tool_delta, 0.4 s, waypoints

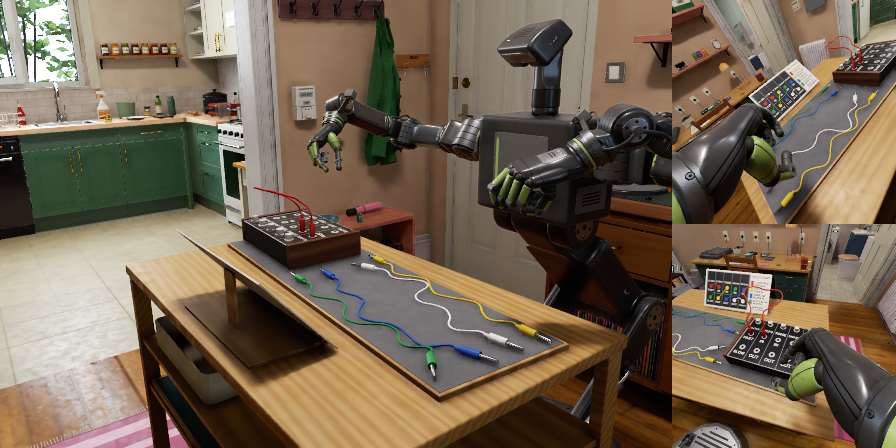R -20 251 1479, 30 81 -50, -87 1 -50, 13, tips 15 27 125, 15 66 125, 6 44 74, -10 40 66, -22 39 59. L 296 248 917, -28 93 23, 96 27 8, 13, tips 17 -27 107, 18 -67 108, 6 -44 74, -10 -40 66, -21 -39 60. Base. Camera 450, -1 27 96, 100 3 0

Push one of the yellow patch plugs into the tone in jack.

R501501501500500500501t500500500i500500500m500500499r500500500l501500499 L499500500t500500500i499499500m500500500r500500500l501500499 B480445502
